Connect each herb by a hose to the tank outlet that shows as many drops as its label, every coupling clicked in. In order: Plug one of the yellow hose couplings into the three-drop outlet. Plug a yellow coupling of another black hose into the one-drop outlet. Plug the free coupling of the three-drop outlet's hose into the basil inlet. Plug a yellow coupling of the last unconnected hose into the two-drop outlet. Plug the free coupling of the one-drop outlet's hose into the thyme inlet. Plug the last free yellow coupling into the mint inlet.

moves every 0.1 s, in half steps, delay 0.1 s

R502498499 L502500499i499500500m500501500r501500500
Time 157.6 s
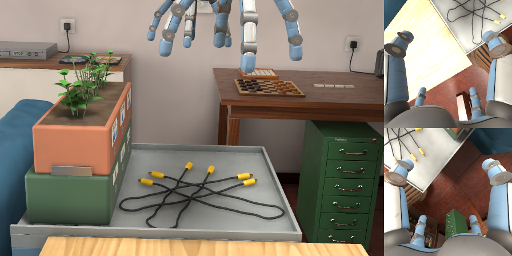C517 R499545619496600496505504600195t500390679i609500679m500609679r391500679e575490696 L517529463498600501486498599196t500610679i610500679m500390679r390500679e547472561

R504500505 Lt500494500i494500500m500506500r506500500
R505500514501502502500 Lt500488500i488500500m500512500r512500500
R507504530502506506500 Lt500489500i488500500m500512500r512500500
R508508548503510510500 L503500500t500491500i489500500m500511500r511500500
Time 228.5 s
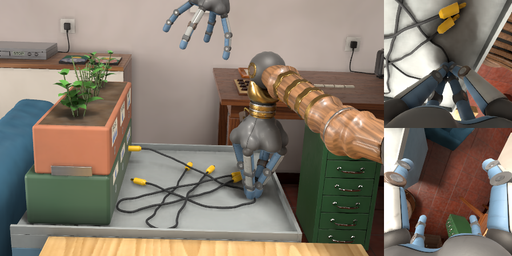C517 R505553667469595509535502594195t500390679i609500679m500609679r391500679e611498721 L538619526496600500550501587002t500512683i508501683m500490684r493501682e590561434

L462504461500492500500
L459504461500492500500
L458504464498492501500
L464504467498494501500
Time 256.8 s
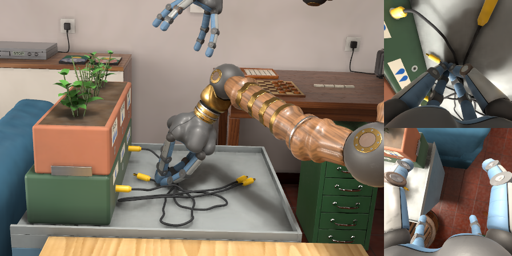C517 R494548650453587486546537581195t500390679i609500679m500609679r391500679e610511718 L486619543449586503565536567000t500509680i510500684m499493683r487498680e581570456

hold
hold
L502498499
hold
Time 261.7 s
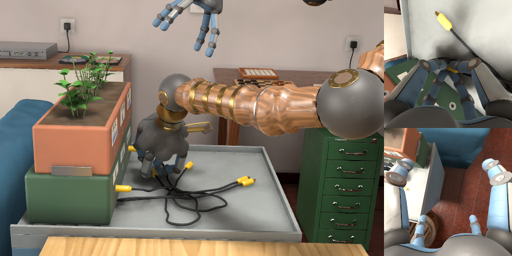C517 R494548650453587486546537581195t500390679i609500679m500609679r391500679e610511718 L479619557480582554587540471016t500520678i516500679m500484679r479498679e564545443

Li495500500m500505500
Li495500500m500505500
L502502499i493500499m500507499
Li492499501m501508501
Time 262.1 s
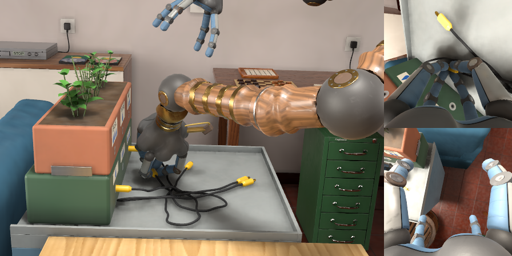C517 R494548650453587486546537581195t500390679i609500679m500609679r391500679e610511718 L479619557480582554587540471011t500520678i511501680m499489680r479498679e564545444

Li492499500m501508500
L502500499t500499500i491498497m501507496r503502499
L502498499t500494497i488498491m501511491r509501496
R502498499 L502492499
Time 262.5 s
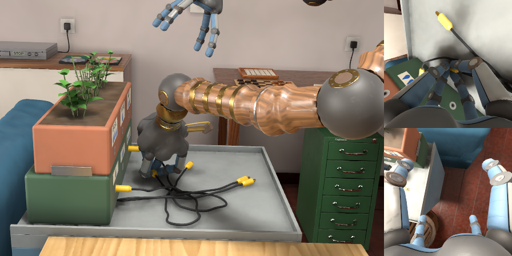C517 R494548650453587486546537581195t500390679i609500679m500609679r391500679e610511718 L479618557480582554587541471010t500521679i508502682m498491682r479499679e564545443

L502482499t500495498
L503476500
L504476499t500496499i490497494m504511494r507500497
L502484499t500498502i494497501m503506501r502500502
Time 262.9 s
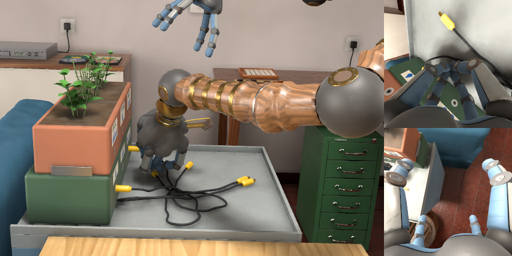C517 R494548650453587486546537581195t500390679i609500679m500609679r391500679e610511718 L479615557480582554587540471005t500517677i507503679m497493679r482500677e564544442

Lt500497502i497497501m503503501
Lt500496501i498497498m503502498r503500501
Lt500493499r506500499
Lt500497499i507498497m503495496r503500499
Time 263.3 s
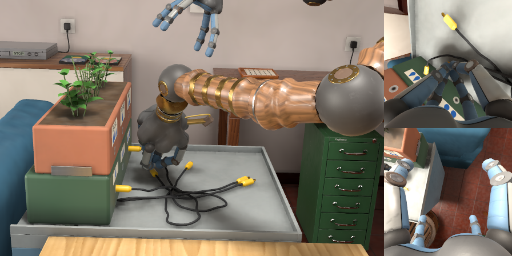C517 R494548650453587486546537581195t500390679i609500679m500609679r391500679e610511718 L479614557480582554587540471006t500516680i508502683m497490682r483501680e563543442

L503496498496504501500t500504499i511499497m503491497r497499499
L504490499490508500500t500511499i515500498m502486498r490499500
L504484502479518498500t500512499i514500499m501486500r488499500e449448522
L504478505469526498500
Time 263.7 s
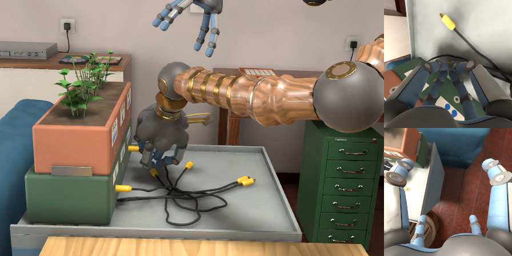C517 R494548650453587486546537581195t500390679i609500679m500609679r391500679e610511718 L480613557482585550586538465021t500521679i519500679m500481678r480500679e558538444

L505472504460534497500t500504500r495500500
L508472504456538495500m500498500
L505472504458536494500
L505474504465532493500
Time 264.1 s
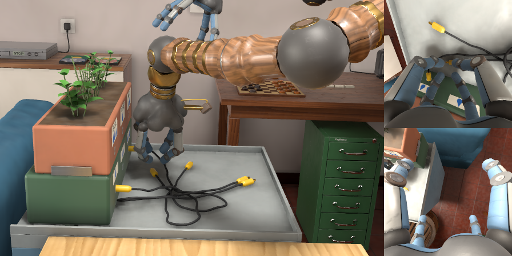C517 R494548650453587486546537581195t500390679i609500679m500609679r391500679e610511718 L481608557495596526573522436034t500527679i526500679m500473679r474500679e543521456

L506482501475524493500
L504490499485514496500e477472539
L502494499493506498500
L500496497
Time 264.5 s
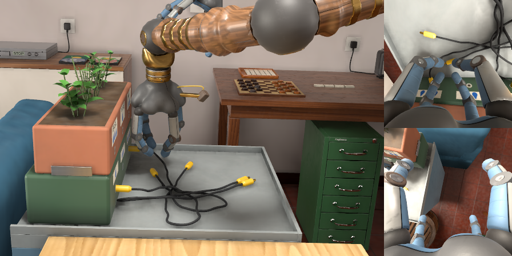C517 R494548650453587486546537581195t500390679i609500679m500609679r391500679e610511718 L482605557501599511563508423034t500527679i527500679m500473679r473500679e538514464

hold
hold
L502518499
L500536500
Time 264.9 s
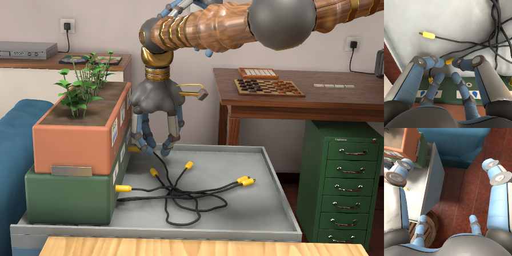C517 R494548650453587486546537581195t500390679i609500679m500609679r391500679e610511718 L481605557502599510563507423034t500527679i527500679m500473679r473500679e538515465

L501544502
L500542500
L502540499
L502534499e501516514
